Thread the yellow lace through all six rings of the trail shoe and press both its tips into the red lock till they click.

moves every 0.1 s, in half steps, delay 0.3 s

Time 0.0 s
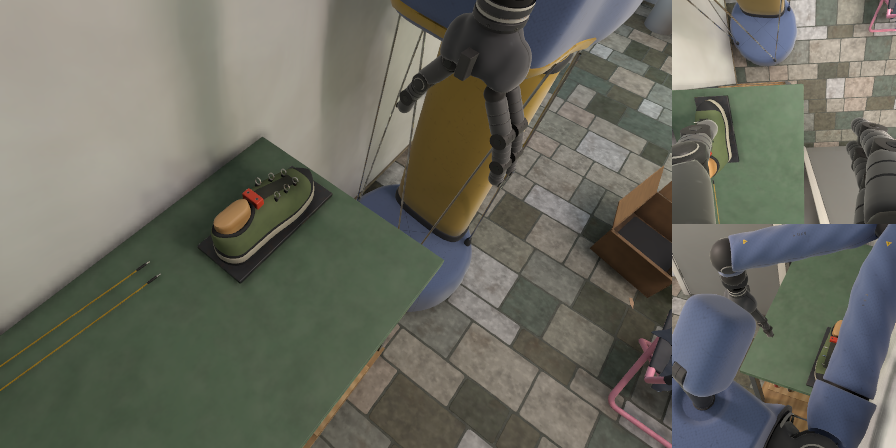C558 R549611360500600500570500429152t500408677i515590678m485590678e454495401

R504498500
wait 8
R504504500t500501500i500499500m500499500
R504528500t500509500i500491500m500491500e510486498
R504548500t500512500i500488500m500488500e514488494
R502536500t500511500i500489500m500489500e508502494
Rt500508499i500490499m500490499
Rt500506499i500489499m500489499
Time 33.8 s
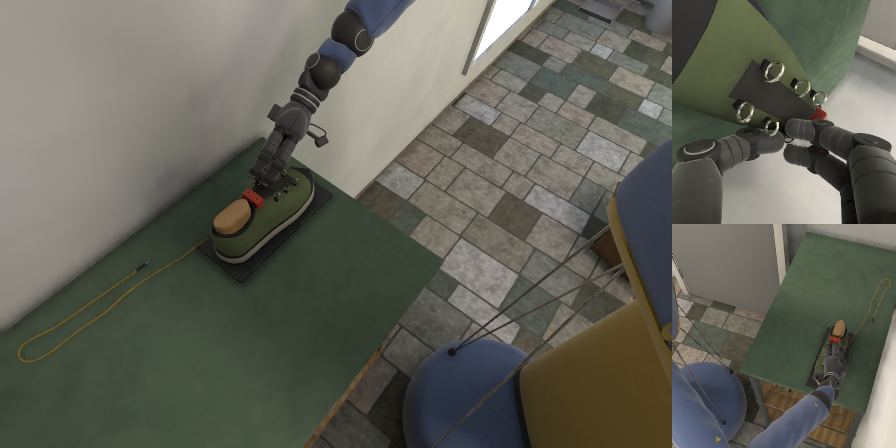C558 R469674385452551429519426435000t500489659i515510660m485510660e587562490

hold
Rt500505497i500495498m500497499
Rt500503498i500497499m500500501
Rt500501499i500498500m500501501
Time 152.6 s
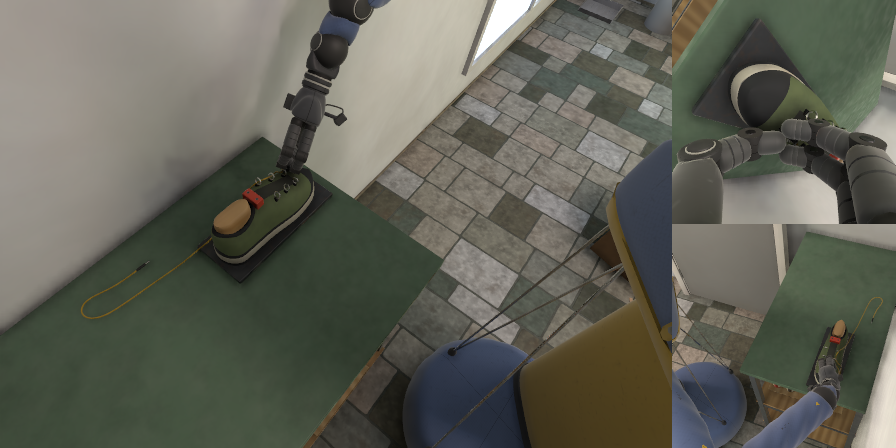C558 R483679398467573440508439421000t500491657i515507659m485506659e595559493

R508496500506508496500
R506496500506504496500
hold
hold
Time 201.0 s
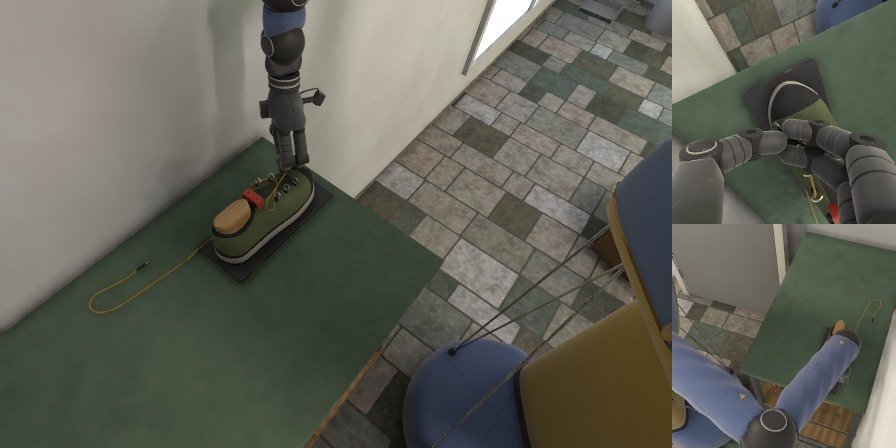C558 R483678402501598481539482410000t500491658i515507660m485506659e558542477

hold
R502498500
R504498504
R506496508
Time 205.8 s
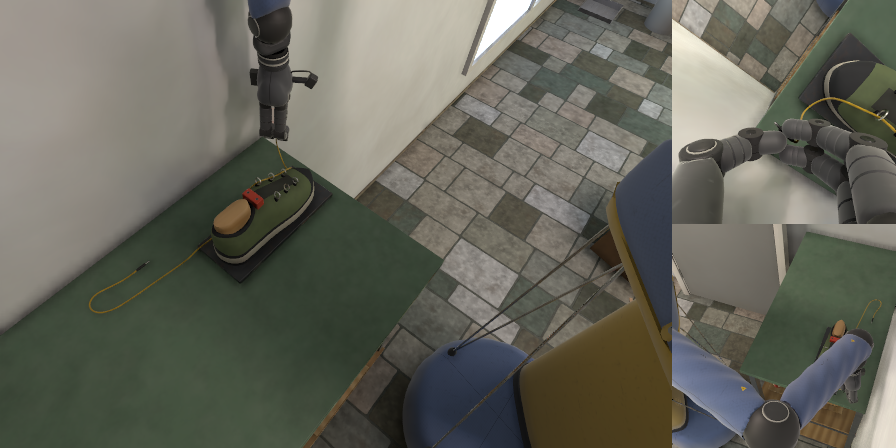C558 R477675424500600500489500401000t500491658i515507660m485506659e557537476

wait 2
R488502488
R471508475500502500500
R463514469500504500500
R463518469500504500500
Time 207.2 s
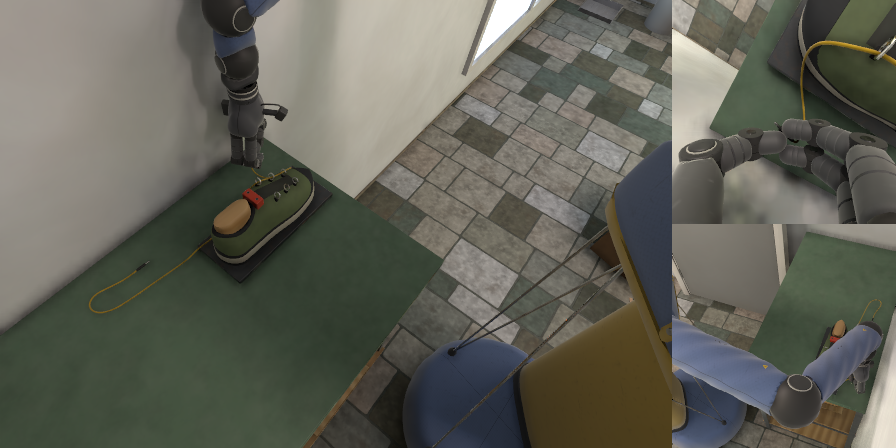C558 R462689414501600500482500402000t500491658i515507660m485506659e540543463

R520516515
R521506517
R521502517
R520502515
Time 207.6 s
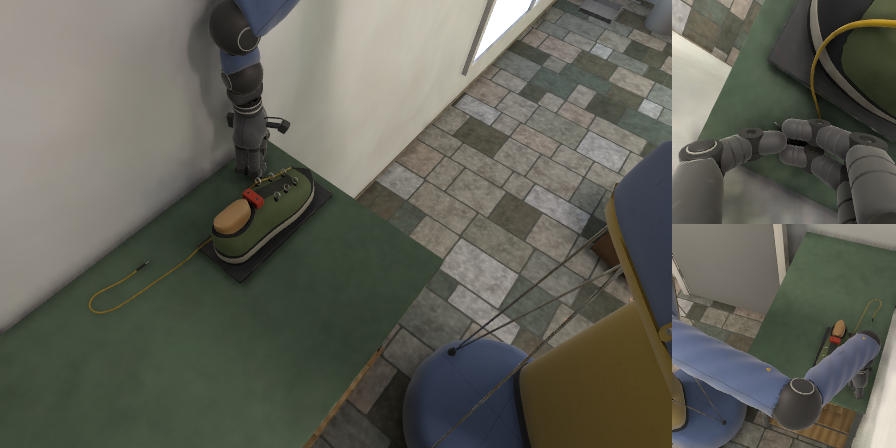C558 R464698416500600500481500402000t500491658i515507660m485506659e540549463

R518502515e518520515
R516500513e518526515
R510498506
hold
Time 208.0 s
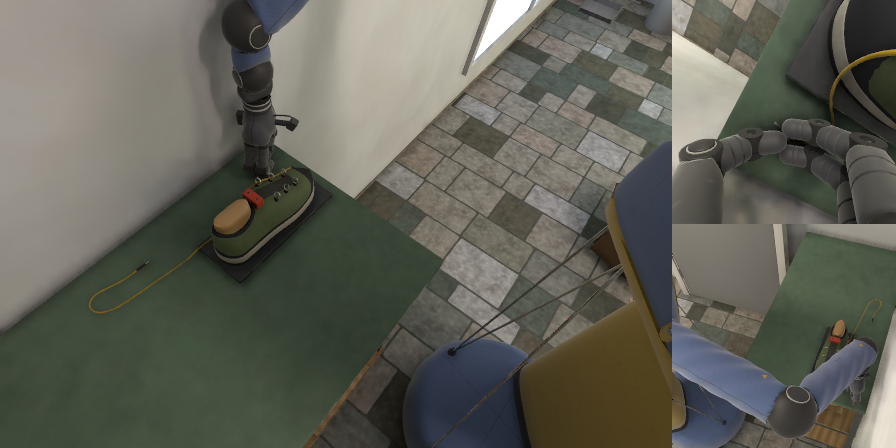C558 R468699420500600500481500402000t500491658i515507660m485506659e543550466

hold
hold
hold
R504496500
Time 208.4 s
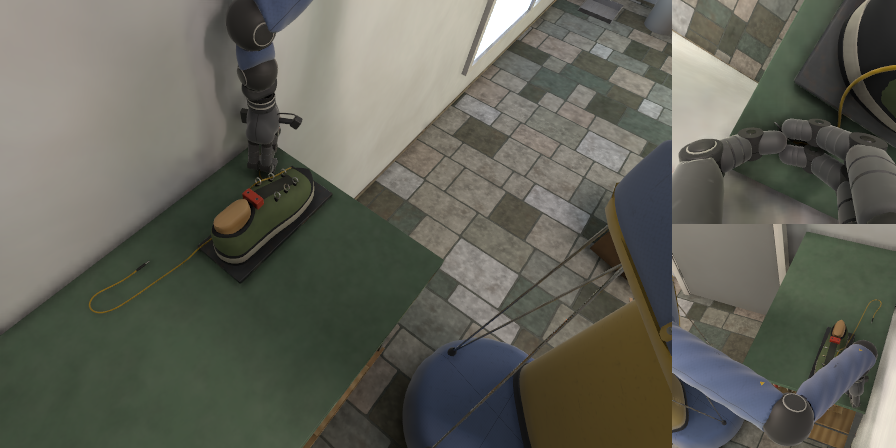C558 R469700422500600500481500402000t500491658i515507660m485506659e547553469

hold
hold
R502496498
hold
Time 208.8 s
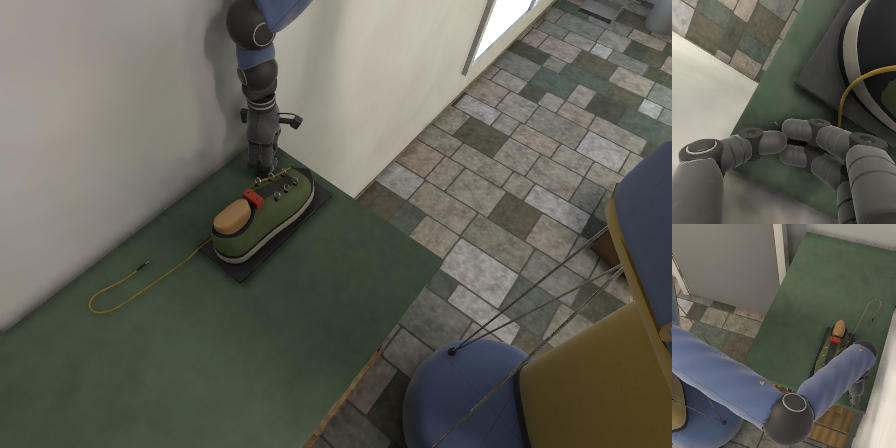C558 R470699422500600500481500402000t500491658i515507660m485506659e547553469

hold
Ri500499500
Rt500501500i500499500
Rt500498500i500502500m500502500
Rt500497500i500503500m500503500
Rt500495500i500505500m500505500
Rt500493500i500507500m500508500
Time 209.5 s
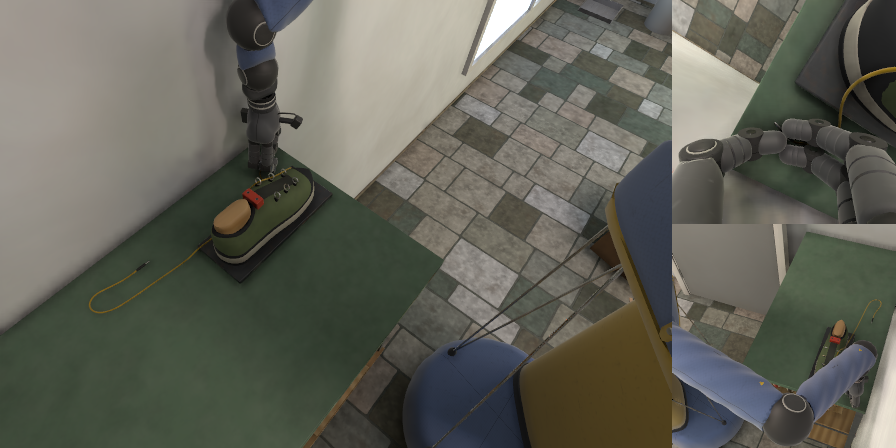C558 R470699422500600500481500402000t500491658i515507660m485506659e547553469

Ri500506500m500507500
hold
hold
Rm500502500
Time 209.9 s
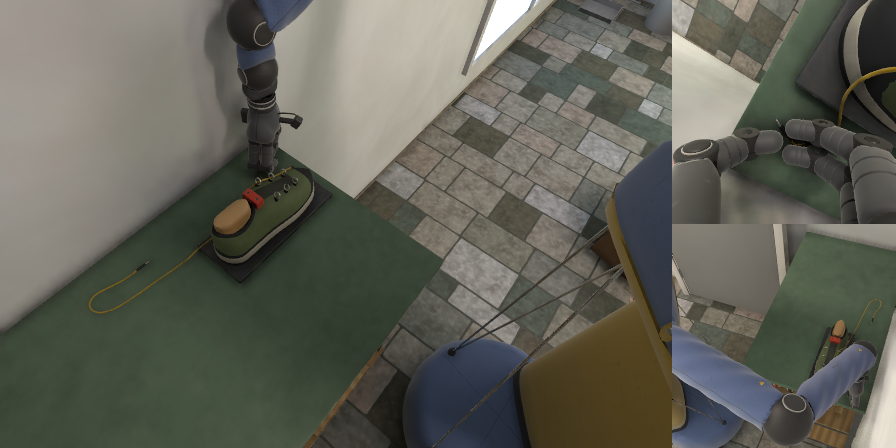C558 R470699422500600500481500402002t500486658i515512660m485510659e547553469

R502492498m500501501
R502484498
R500476498
R498472494
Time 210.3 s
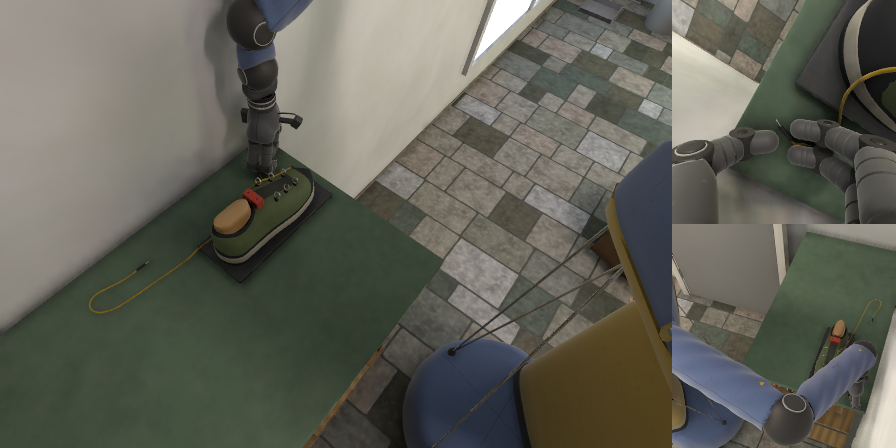C558 R470699422500600500481500402010t500483658i515516660m485515659e547553469

R496472488
R491472484
R491478484
hold
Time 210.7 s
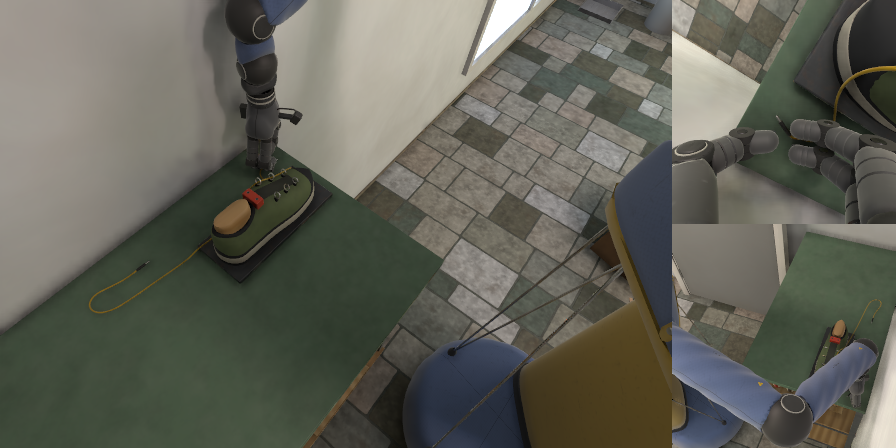C558 R469696421500600500481500402011t500483658i515516660m485516660e548551470

hold
hold
R487492480500498500500
R471488459
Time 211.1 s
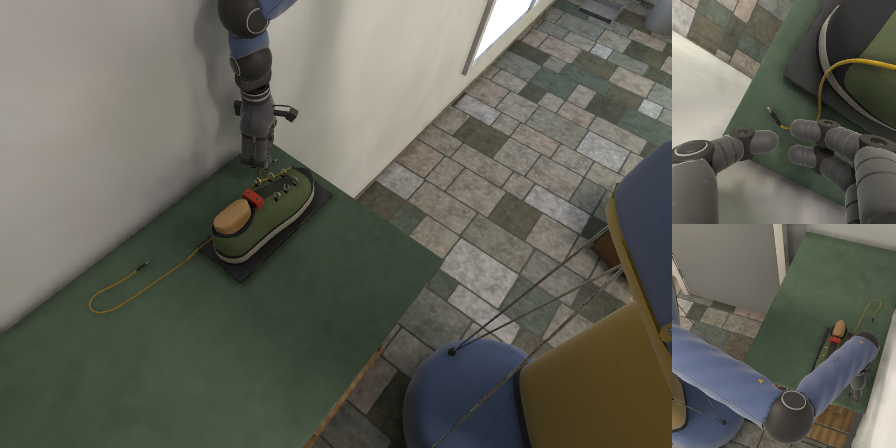C558 R467692419500600500481500402011t500483658i515516660m485516660e546549469

R462486443502498500500e449498456
R456486437502496500500e444496450
R450484430500496500500
R448482426500496500500
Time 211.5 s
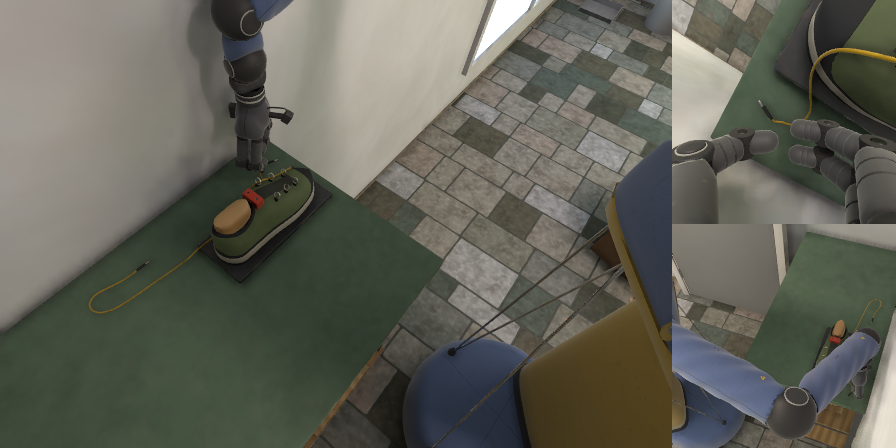C558 R464691415500600499482499402011t500483658i515516660m485516660e543549466

R444478424500496502500
R444484422500496500500e440504430
R442484422500496500500e440502426
R441486420500496502500e442506426
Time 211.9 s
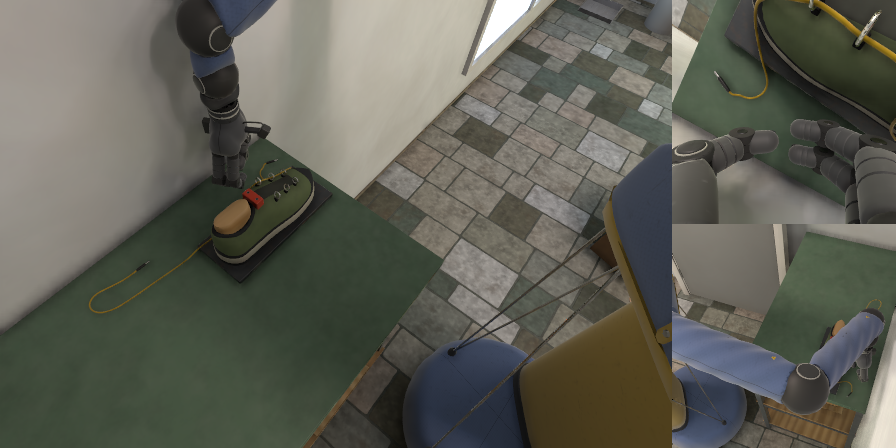C558 R453688401500600500485500401011t500483658i515516660m485516660e531549454

R443494420500494502500e446510422
R439494420500494502500
R440498422500494502500
R442502424502494502500
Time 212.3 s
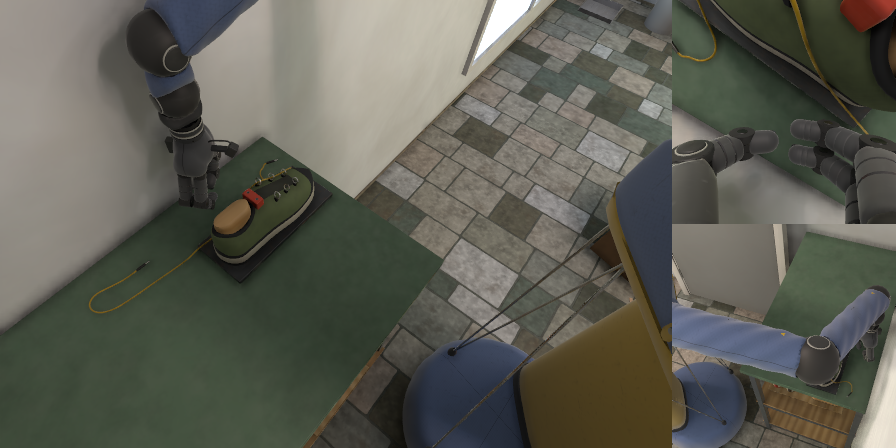C558 R440686384501600500488500401011t500483658i515516660m485516660e518549439

R444502426502494502500
R446506428500494500500
R448508432500494502500e467520409
R452508432500492502500e471518407
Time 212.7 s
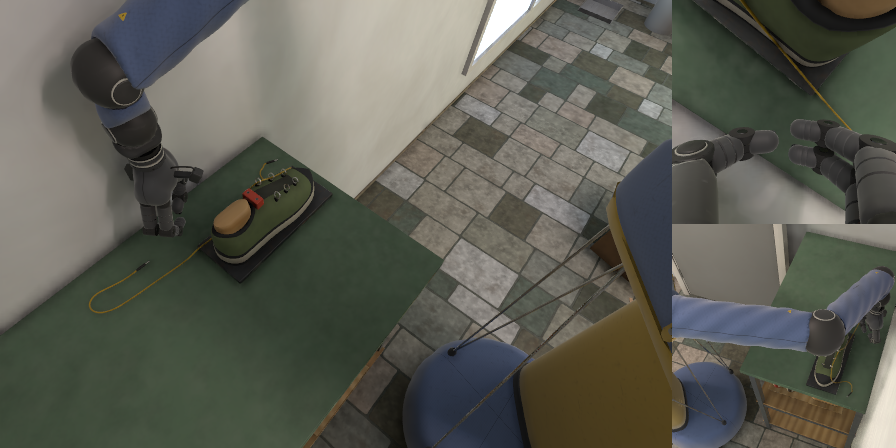C558 R426686367500600500493500400011t500483658i515516660m485516660e508551421

R458510439500488502500
R468514449502488502500
R481520467502490502500
R493522484500492502500
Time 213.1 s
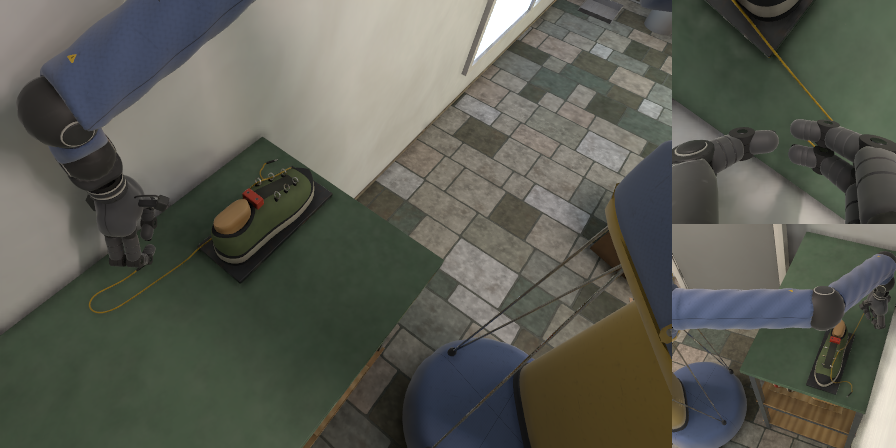C558 R414688352501600500498500400011t500483658i515516660m485516660e500554401

R500514496
hold
hold
hold
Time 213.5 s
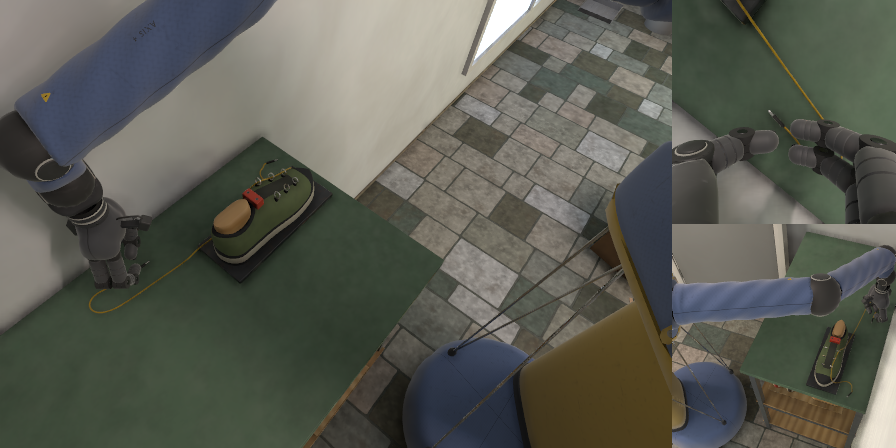C558 R408693345501600500506500400011t500483658i515516660m485516660e497559389

R498506498500496500500
R496514500500494500500
R498518502500496500500
R500516502500496500500
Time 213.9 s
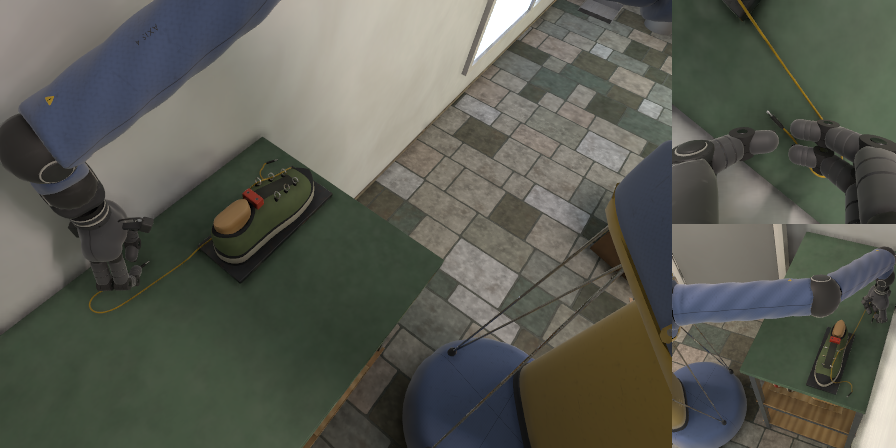C558 R408693345500600500506500400011t500483658i515516660m485516660e497559389

R502512500
R502510498
R502510498
R502510498
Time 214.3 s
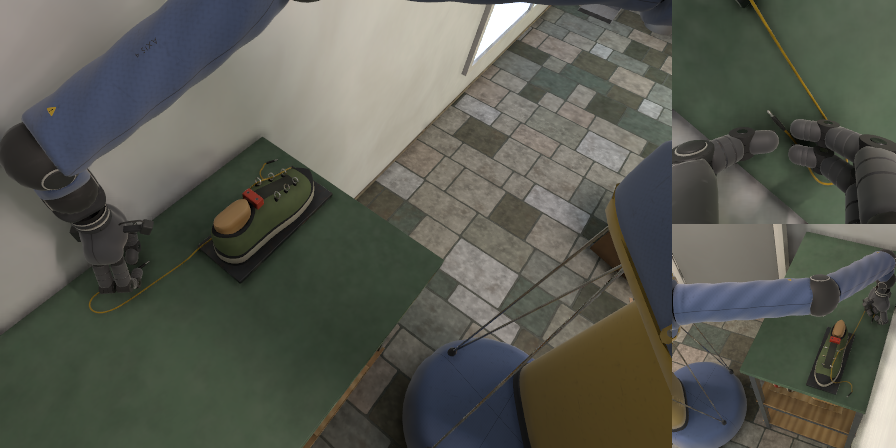C558 R407698345501600500510499401011t500483658i515516660m485516660e497562387

hold
Rt500504500i500496500m500497501
Rm500496501
Rt500504500i500496500
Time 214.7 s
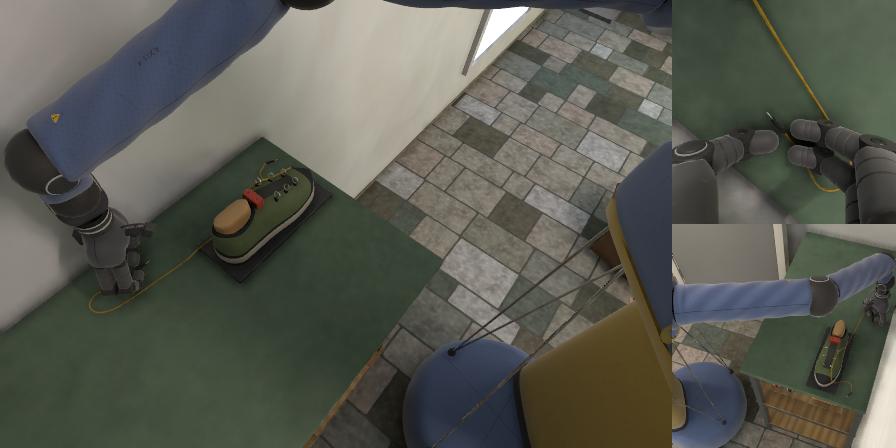C558 R407700345500600499510499401010t500483658i515516660m485515659e497564386

Rt500503501i500496501m500496502
Rt500503501i500496501
R504504502502500500500t500503501i500496501m500501502
R504506502t500504500i500495500m500503501
